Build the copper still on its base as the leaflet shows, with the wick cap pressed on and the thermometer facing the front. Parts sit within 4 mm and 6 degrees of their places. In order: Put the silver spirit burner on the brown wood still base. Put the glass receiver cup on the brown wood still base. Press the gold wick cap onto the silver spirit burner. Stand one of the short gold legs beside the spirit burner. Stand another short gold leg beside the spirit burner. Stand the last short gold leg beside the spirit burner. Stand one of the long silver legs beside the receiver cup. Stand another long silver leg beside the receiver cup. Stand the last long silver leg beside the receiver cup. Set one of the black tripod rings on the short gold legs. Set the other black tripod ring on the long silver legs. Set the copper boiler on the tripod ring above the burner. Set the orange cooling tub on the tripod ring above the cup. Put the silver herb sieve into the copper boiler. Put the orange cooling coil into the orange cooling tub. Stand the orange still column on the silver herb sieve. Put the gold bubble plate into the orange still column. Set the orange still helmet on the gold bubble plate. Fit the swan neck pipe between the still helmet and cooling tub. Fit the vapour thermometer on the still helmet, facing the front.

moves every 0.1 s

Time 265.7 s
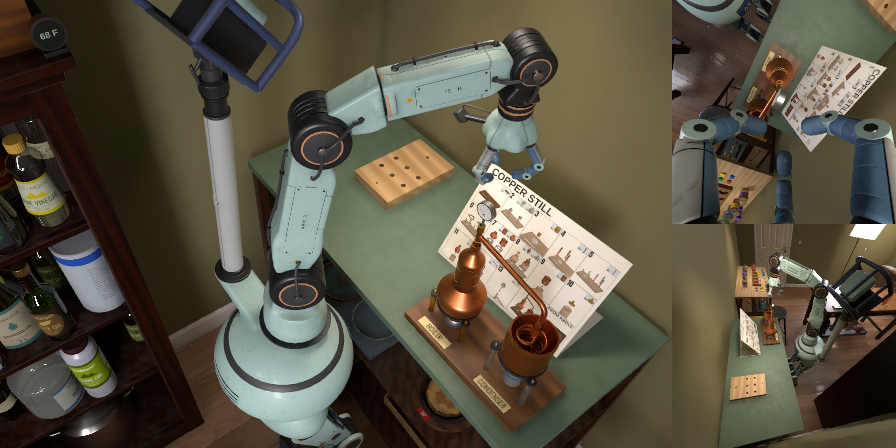C549 R580690451505600501580495559042t500471632i525514633m475515633e495654439

done
